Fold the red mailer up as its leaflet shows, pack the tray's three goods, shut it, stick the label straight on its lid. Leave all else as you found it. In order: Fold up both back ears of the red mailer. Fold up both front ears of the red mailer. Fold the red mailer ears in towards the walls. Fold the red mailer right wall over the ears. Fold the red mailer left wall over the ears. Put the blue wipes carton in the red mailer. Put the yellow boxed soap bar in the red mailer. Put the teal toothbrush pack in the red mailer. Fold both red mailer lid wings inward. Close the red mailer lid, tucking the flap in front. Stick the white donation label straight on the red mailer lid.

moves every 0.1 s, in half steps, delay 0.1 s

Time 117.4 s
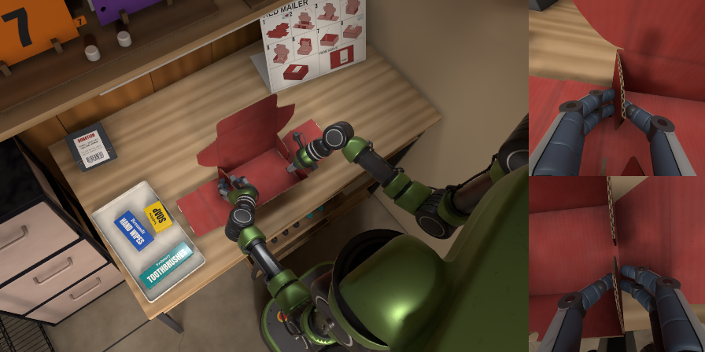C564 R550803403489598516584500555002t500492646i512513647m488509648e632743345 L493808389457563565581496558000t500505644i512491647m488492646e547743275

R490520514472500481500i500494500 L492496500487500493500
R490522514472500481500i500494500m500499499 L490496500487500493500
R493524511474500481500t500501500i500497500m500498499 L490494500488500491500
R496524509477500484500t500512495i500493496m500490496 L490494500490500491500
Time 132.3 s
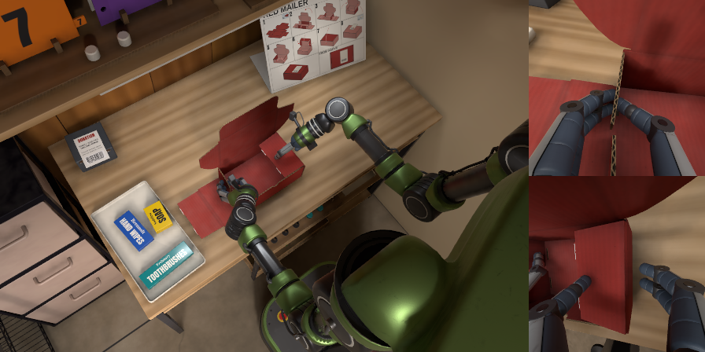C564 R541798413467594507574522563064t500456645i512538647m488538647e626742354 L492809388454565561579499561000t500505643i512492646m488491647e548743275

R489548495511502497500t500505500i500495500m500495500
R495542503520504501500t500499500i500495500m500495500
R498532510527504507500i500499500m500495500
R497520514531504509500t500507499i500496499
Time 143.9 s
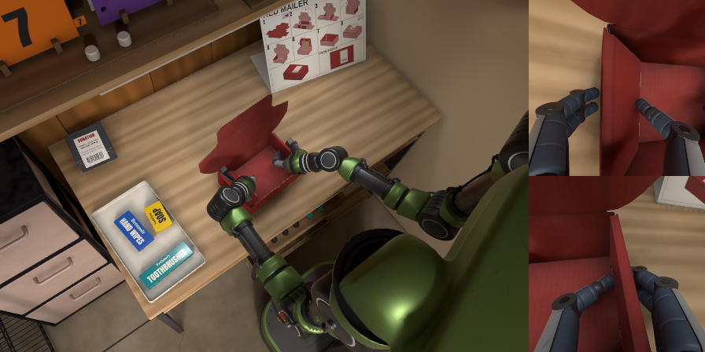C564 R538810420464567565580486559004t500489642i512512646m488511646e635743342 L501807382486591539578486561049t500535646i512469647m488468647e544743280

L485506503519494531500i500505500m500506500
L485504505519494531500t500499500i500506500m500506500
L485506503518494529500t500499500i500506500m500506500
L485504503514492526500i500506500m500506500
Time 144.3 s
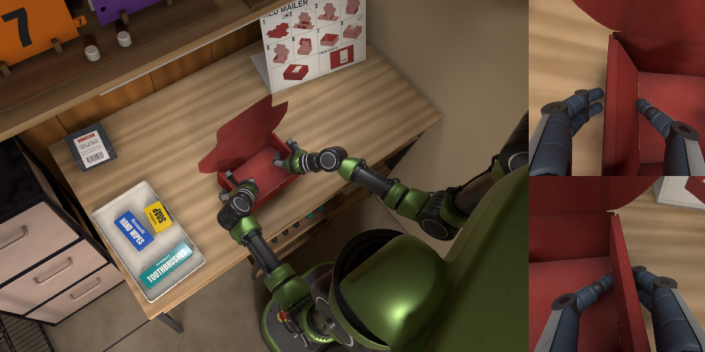C564 R538810420465567565580486558004t500489642i512511647m488510646e635743342 L497808383467581548578494562042t500535646i512476647m488475647e548743275

L487504501510490525500t500499500i500506500m500506500
L487502501507490522500i500506500m500506500
L490502500504490517500t500499500i500506500m500506500
L492502498503494513500t500499500i500506500m500506500
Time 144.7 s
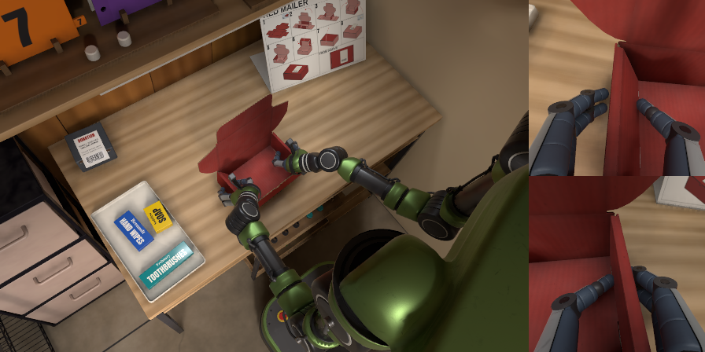C564 R538810420465567565580486558004t500489642i512511647m488510646e635743342 L495808383456575550575500566037t500536646i512482647m488481647e549743272

Li500506500m500506500
Lt500499500i500506500m500506500
Li500506500m500506500
L501504496497500495500i500506500m500506500
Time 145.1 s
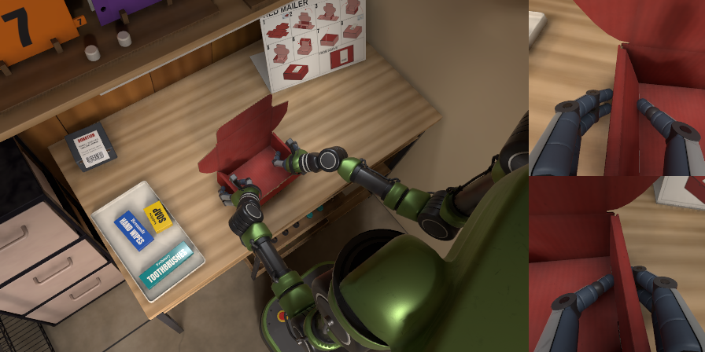C564 R538810420465567565580486558004t500489642i512511647m488510646e635743342 L495808383453573550574502567032t500536646i512488647m488487647e550743272

L503508495493504488500t500497499i500503498m500503498
L504508493494510480500t500485496i500510495m500510495
R500504498500500500500 L504506491500516473500t500474492i500517491m500517491
L505502489507520473500t500471490i500521489m500521489
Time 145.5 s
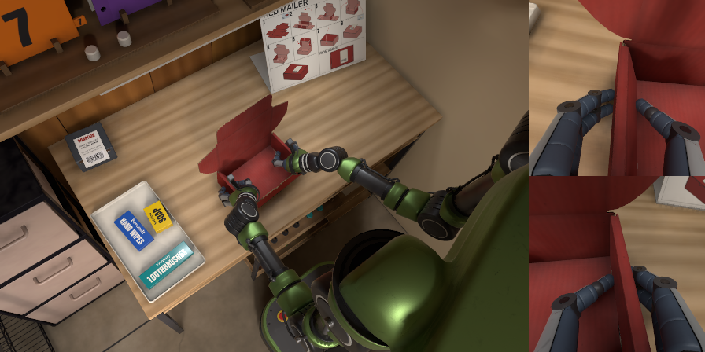C564 R538810420465567565580486558004t500489642i512511647m488510646e635743342 L495809382462578550577497564022t500530644i512490646m488490646e548743274

L504500491511520472500t500476492m500520490
L504498493509516480500t500476492i500522490m500521490
L505496497t500480493
L507498504503500505500t500485495m500519491
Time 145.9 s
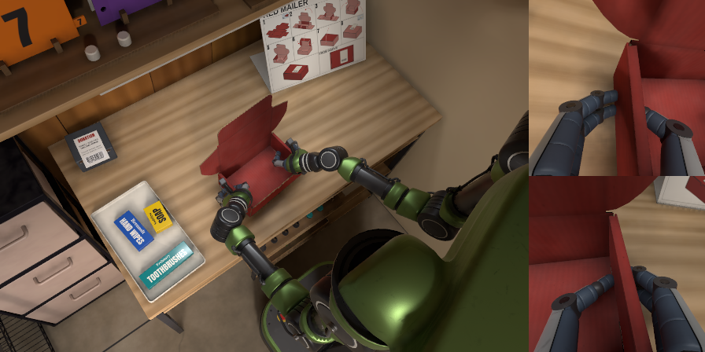C564 R538810420464568564579486559004t500489642i512511647m488511646e635743342 L494809381476579556581484556005t500518641i512496644m488496644e547743276

L506500510501490521500t500487495i500521491m500521490
L507504512504480534500
R499504496 L507506512505476540500
Rt500505498m500490496 L508512510508480535500i500520489
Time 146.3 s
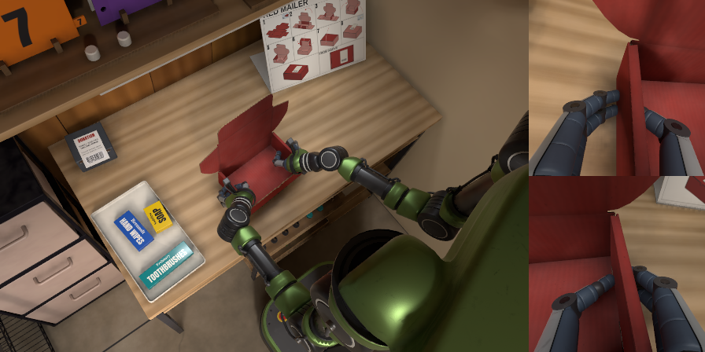C564 R538810420464567565580486559005t500490642i512512647m488511646e635743342 L494809382459573554577496564004t500518642i512497645m488497645e549743272

Ri500491496 L509518506508488525500
L507524506t500484493i500518490m500518491
Rm500489496 L507530506
L507530506
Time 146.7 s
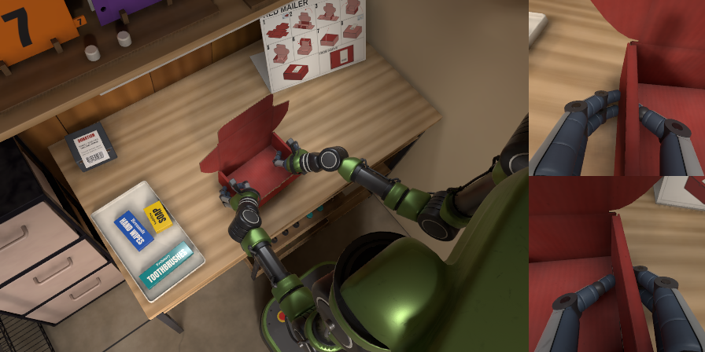C564 R539810420464567565580486559005t500491642i512513647m488512646e635743342 L494809382453570553575500566003t500518642i512498645m488498644e550743272

L507530506507496512500
hold
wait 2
R499502498t500503499i500494498m500493497 L507522506508496510500t500489496i500512494m500511495
R499500498t500501500i500498500m500498500 L505514503506498508500t500497499i500503499m500503499
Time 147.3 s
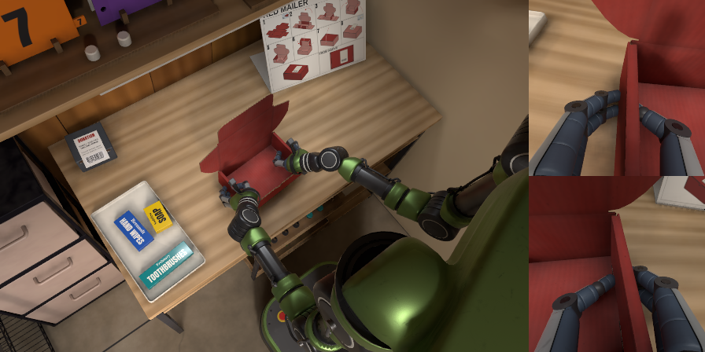C564 R539810420464567565580486559005t500490642i512513647m488512646e635743342 L494810382453571553575500566004t500519642i512498645m488498644e550743272

R500496498500500500500t500499500i500501500m500501500 L502506500505500505500t500501500i500499500m500499500
R502488499498498501500t500498500i500503500m500503500 L502494499501500502500t500502500i500498500m500498500
R511452490482494500500t500496500i500504500m500503500 L514458491495500495500t500503501i500497500m500497500
R521412482462490497500t500494500i500507499m500507499 L529416482485500486500t500505501i500493500m500493500
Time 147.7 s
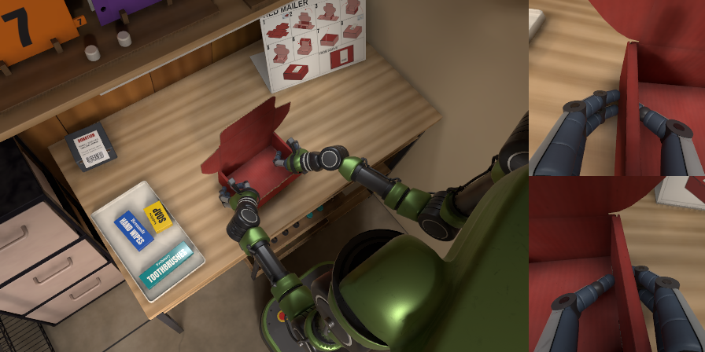C564 R539808420463569562579488560010t500488642i512516647m488515647e636744341 L494808382455573552576499565009t500521642i512495646m488495645e550743271

R528384476443488488500t500491502i500507500m500507500 L537388474474502471500t500509502i500482500m500483501
R529384472432486482500i500505499m500507500 L536388470463504458500t500507502i500481500m500482501
R513408470426488474500t500494502m500504500 L535412484458508443500t500503502i500488501m500488501
R495442468425488472500 L533442500458510434500t500498502m500495501
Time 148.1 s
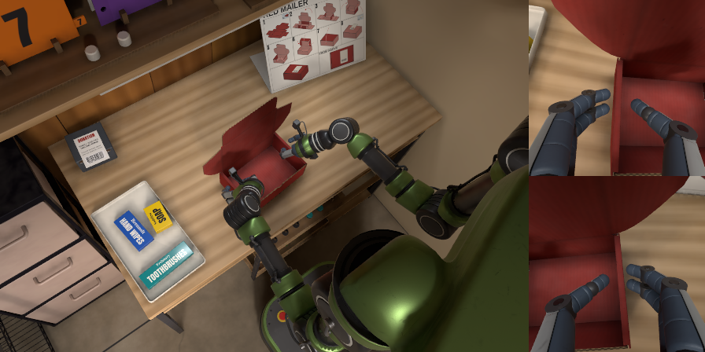C564 R543790415466589530574505567025t500479644i512522647m488522646e632743346 L501791378474589539577494564033t500529644i512478646m488479646e549743273

R486482472438490475500t500498501 L529482509468508443500t500496501
R487514478457494483500 L520514509479506460500t500495500
R493530486478498490500 L513530505489504479500t500496500
R498532489t500499500 L508532500
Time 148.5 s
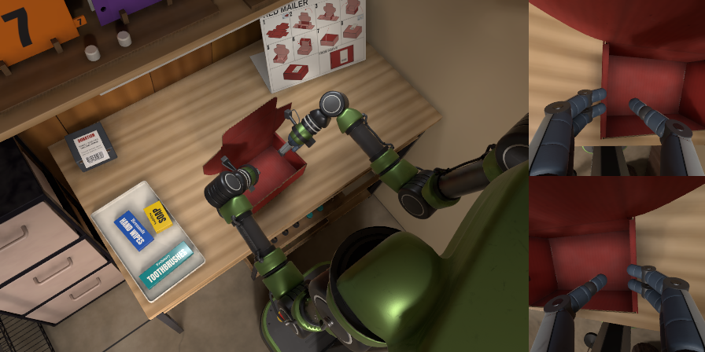C564 R541790411477597501572516567028t500477645i512522646m488522646e623741356 L505791380501597525576483563029t500524645i512478646m488479646e542743283

R501532494 L507536496
R502534499 L505542497
R500524502m500500501 L502538500m500490505
R500520502m500503502 Lm500487507
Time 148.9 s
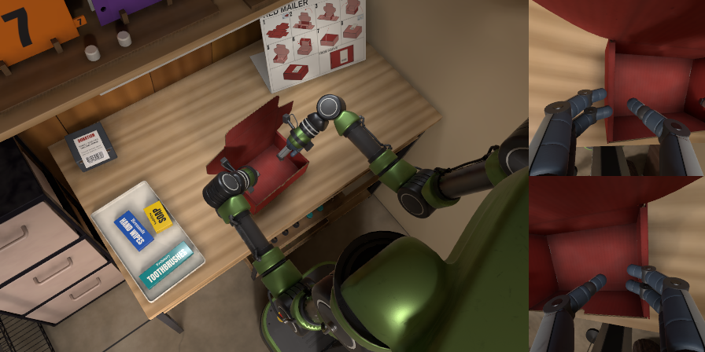C564 R541794409477597501572516567026t500477645i512522646m488518645e623741356 L505793379502597525576483563023t500523645i512478646m488489639e541742285

Rm500505502
Rm500506503 L508528502m500483510
Ri500501501m500507503 Lm500481511
Lm500479512
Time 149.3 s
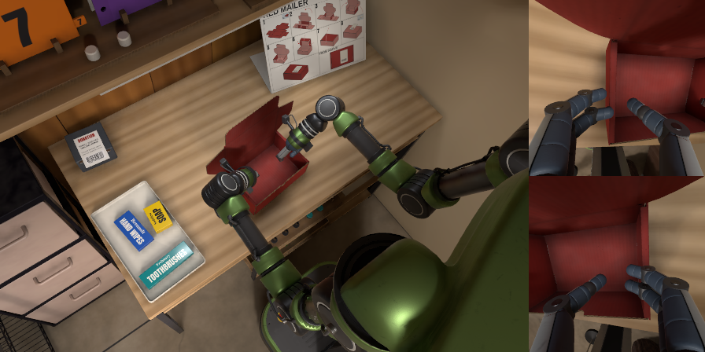C564 R540794409478598502573515567026t500477645i512521646m488518646e622741356 L505793379502597524576483562023t500523645i512478646m488489638e541742285

R501502502495498503500m500508502 L508512502m500476512
R503474503m500509503 L510486502m500475512
R509466506497498503500m500510502 L516478502500498500500m500473511
R518472511499496504500 L526490502502494500500m500473509
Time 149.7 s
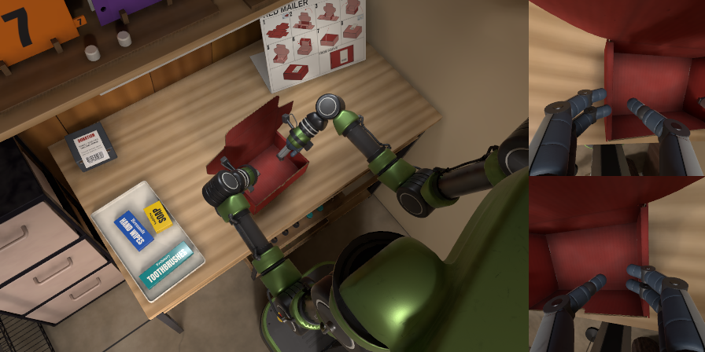C564 R541791410478597500572517567030t500477645i512522647m488525648e623741357 L506791379502597523576483563031t500523645i512478646m488472649e541743284

R523496506m500500499 L527502500m500499500
R518514500500496500500m500497499 L519516496m500512496
R509528498500498500500m500496499 L509526496m500515495
R502534499 L505536497m500509497
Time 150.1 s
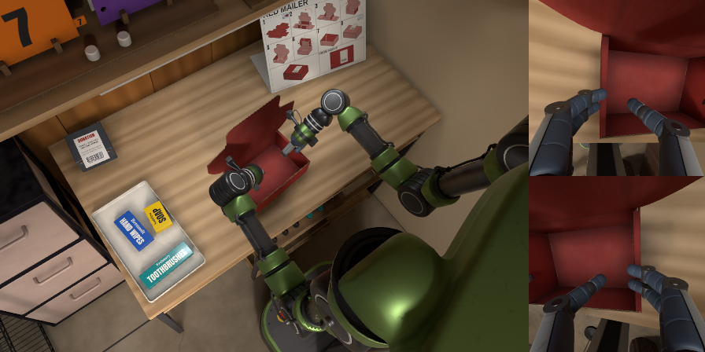C564 R543792411477597500570517569026t500477645i512522647m488519645e623741357 L509792379501597525575483564029t500523645i512481644m488473648e543743282

R500532502 L504538499m500507498
R501526502i500501500m500505502 Li500496504m500506499
Rm500507502 Li500493506m500505499
Ri500504501m500509503 L510528502i500491507
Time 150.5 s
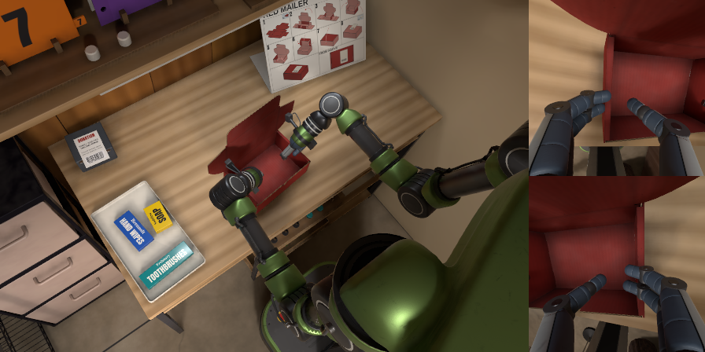C564 R543793411477597501570516569023t500477645i512519646m488515644e623741357 L508793379500597526574483565025t500523645i512484641m488477647e543743282

R503520503m500511503 Li500489508m500504499
Ri500505501m500513504 Li500488509
Ri500506502m500514505 Li500486510
Ri500507502m500516505 Li500484510m500505499
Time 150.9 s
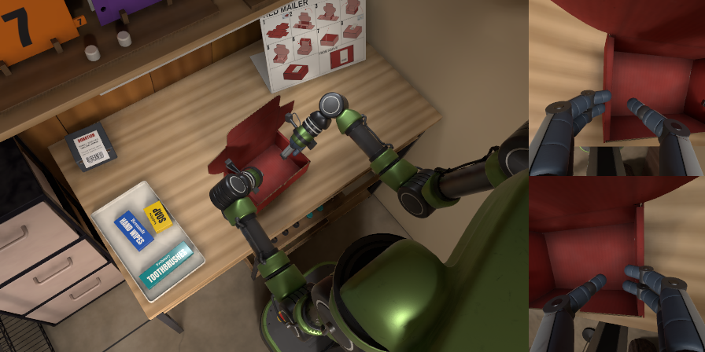C564 R543793411477597501570516569023t500477645i512519646m488515644e623741357 L508793379499597526574483565025t500523645i512484642m488477647e543743282

Rm500517505 Li500483510
Ri500507502m500518505 Li500481509
R505518503m500519504 L509528504i500480509
R503502503i500507501m500520504 L504512501i500479509
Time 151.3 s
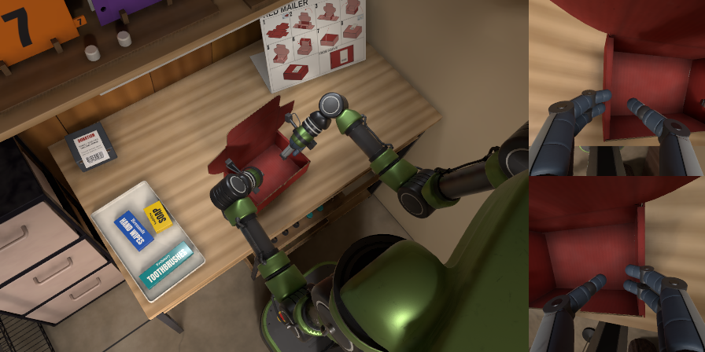C564 R543793410477597501570516569025t500477645i512520646m488516646e623741357 L508793379499597526575483565025t500523645i512484644m488477647e543743282

R503484503i500508501m500521504 L500494498m500506499
R503470503m500521504 L499482498i500478507
R503466503i500505501m500520503 L499478498i500477505
R502474499i500498500 L499480498i500482502m500503499
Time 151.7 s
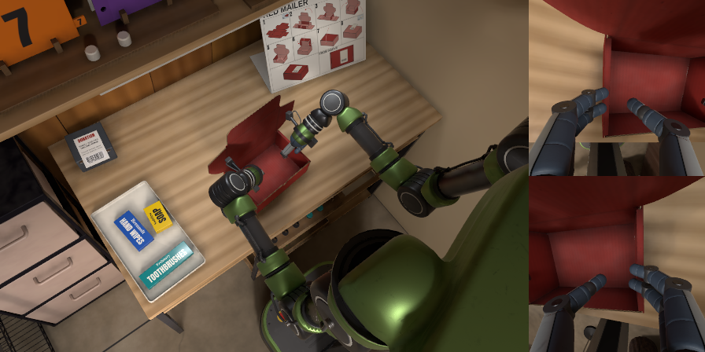C564 R543790411477597500571517569036t500477645i512527647m488533649e623741357 L509790379501597524575483564031t500523645i512468652m488481646e543743282

Ri500495499m500501499 Li500506496m500498500
Rm500490498 Li500513495m500496500
R501498496m500486497 Li500513496m500496501
Rm500488498
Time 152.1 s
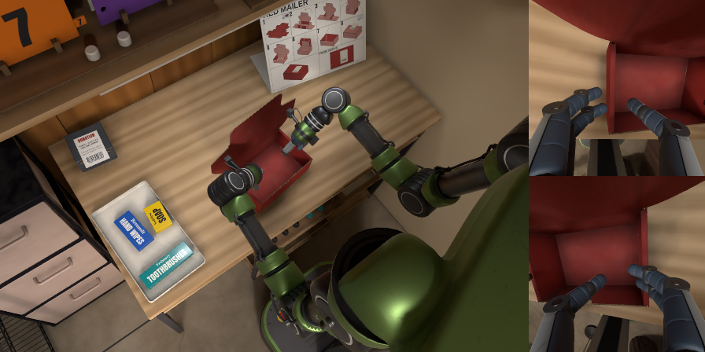C564 R543788410477597500570517569032t500477645i512523647m488529648e624741356 L508788379502597525574482564029t500523645i512475648m488479646e543743282

Ri500499500
R507500506500498500500t500503500i500496500m500494499
R518502512500496500500t500502499i500498499m500498499
R523502516500494500500t500510497i500493498m500493498
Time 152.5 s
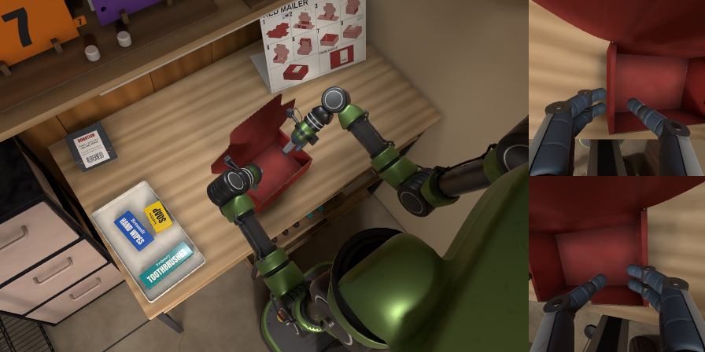C564 R544788412477597499570517570025t500478645i512521646m488521646e623741357 L508788379502597525574482564028t500523645i512477647m488478647e543743282

R523506516t500502500i500498500m500498500
R518506512t500507498i500494499m500494499
Rt500498502i500501501m500500501
Rt500505499i500496499m500496499
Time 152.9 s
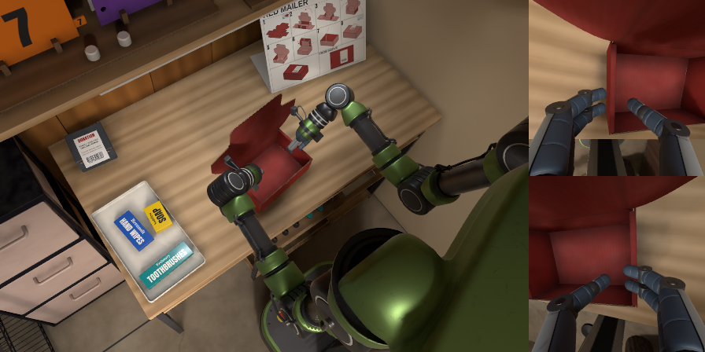C564 R547789414477597499568517571015t500484644i512516645m488517646e624741358 L508788379502597525574482564028t500523645i512477647m488478647e543743282

R500502498t500496502i500503501m500502501
hold
hold
hold
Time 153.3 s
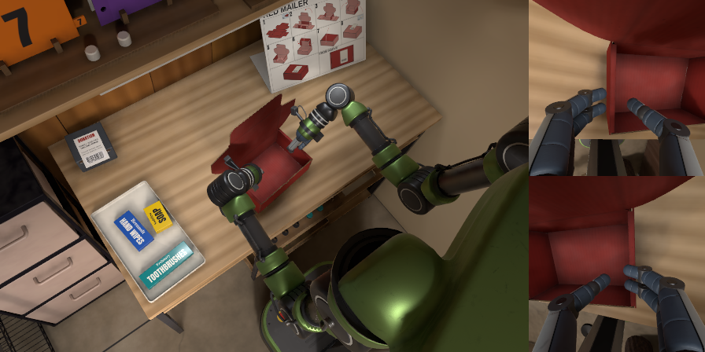C564 R547789414477597499568517571021t500481645i512519646m488518646e624741358 L508788379502597525574482564028t500523645i512477647m488478647e543743282

hold
hold
hold
R503498497
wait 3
R503502503
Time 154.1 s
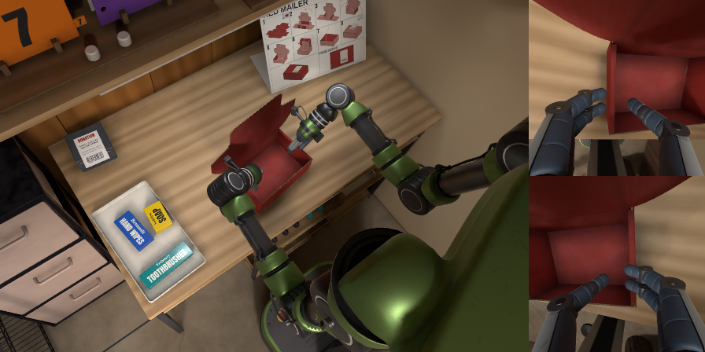C564 R547789414477597499568517571021t500480646i512519646m488519647e624741358 L508789379502597525574482564028t500523645i512477647m488478647e543743282

R505508505
R505514505
R504520501
R502522500
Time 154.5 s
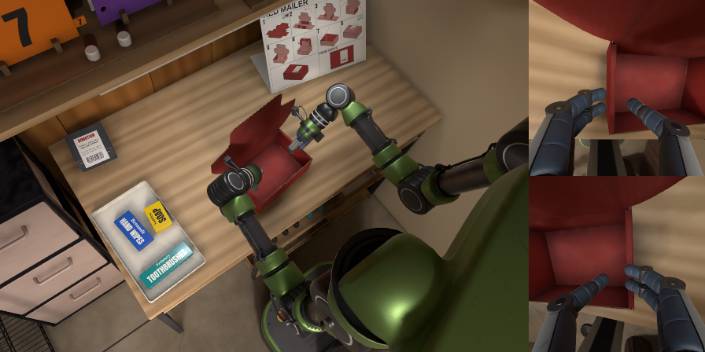C564 R548791415477597499568517571020t500480646i512519646m488517645e624741358 L508789379502597525575482564028t500523645i512477647m488478647e543743282

R502528499
R502536499m500504502
R501540496m500506504
R499538494m500509506 L498500500
